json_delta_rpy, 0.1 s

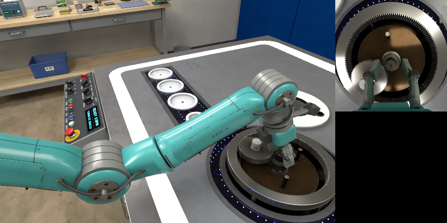R 846 -635 65, 23 -26 -94, -76 -65 0, 50. Camera 322 -559 538, 73 37 -58, 42 -91 -5

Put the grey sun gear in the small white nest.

{"arm": {"position": {"x": 0.4, "y": 0.0, "z": 0.2}, "grip": 0.11}}
